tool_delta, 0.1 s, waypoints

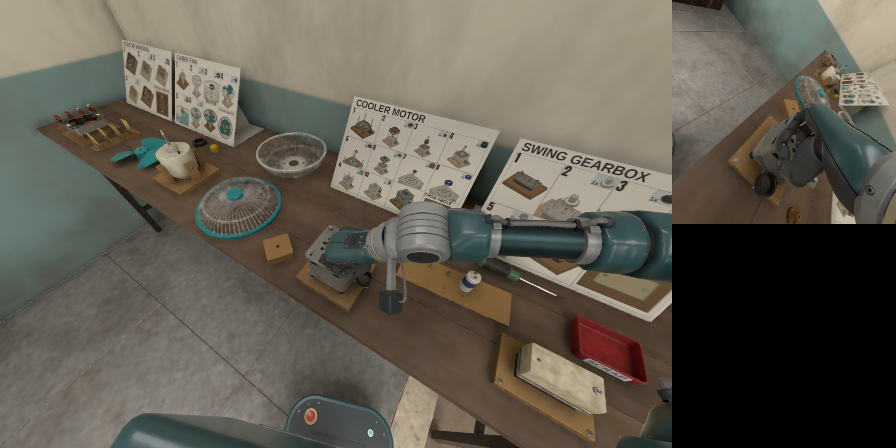R 13 447 248, -3 99 13, -94 -7 33, 0, tips 16 37 106, 19 57 107, 6 45 62, -10 43 56, -22 41 51. Base. Camera 562, 0 76 65, 100 0 0

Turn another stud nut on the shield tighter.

R501499503500501524500t505522486i505479483m500500500r500500500l501500501 B500500500
